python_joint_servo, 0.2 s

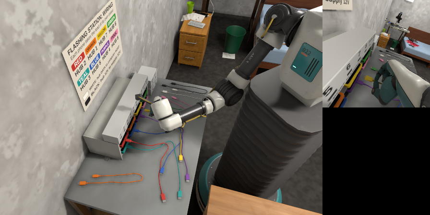R joints 26 0 66 -40 -105 138, 465 -362 883, 24 -27 -93, -73 -68 0, 0, tips 17 38 106, 19 52 108, 7 45 63, -10 43 56, -22 41 51. Torso joints 437. Base. Camera 776 296 1768, -31 -57 -76, -88 48 0
arm.servo_j([0.448, -0.003, 1.145, -0.705, -1.834, 2.413])
arm.gripper.move(0.000)
arm.move_thumb(0.017, 0.038, 0.106)
arm.move_index(0.019, 0.052, 0.108)
arm.move_middle(0.007, 0.045, 0.063)
arm.move_ring(-0.010, 0.043, 0.056)
arm.move_little(-0.022, 0.041, 0.051)
torso.move(0.437)
base.move(0.000, 0.000, 0.000)

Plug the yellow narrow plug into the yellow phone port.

arm.servo_j([0.482, 0.011, 1.088, -0.697, -1.816, 2.421])
arm.move_thumb(0.018, 0.047, 0.101)
arm.move_index(0.021, 0.043, 0.102)
arm.move_middle(0.007, 0.046, 0.063)
